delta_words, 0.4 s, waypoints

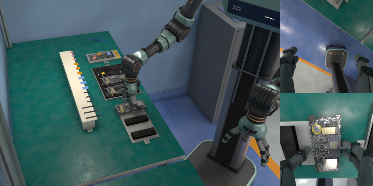R -11 978 1161, 0 100 0, -37 0 93, 74, tips 0 -46 146, 12 44 147, -12 45 147. L 392 802 727, 0 100 0, -77 0 64, 126, tips 0 75 145, 12 -74 147, -12 -74 147. Base. Camera 1004, 2 61 79, 100 -4 0

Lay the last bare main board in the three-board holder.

R down 4 near 1 cw 1 open 1t500501500i500499500m500500500 L right 0 B500499500
